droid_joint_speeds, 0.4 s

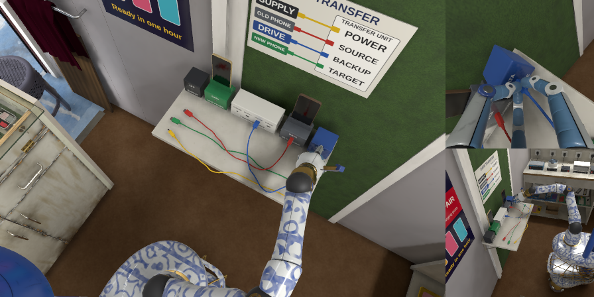R joints 75 54 85 92 103 -38 29, 678 -229 45, 77 -7 -64, -64 2 -77, 5, tips 0 -5 142, 13 3 145, -12 3 145. Torso joints 339. Base. Camera 127 -157 1089, 37 19 -91, 48 -88 1

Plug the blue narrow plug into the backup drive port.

[0.03, -0.02, 0.01, 0.04, 0.00, 0.01, 0.01, 0.93, 0.000, -0.005, 0.001, 0.004, 0.004, 0.001, -0.004, 0.004, 0.001, 0.000, 0.000, 0.000, 0.000]
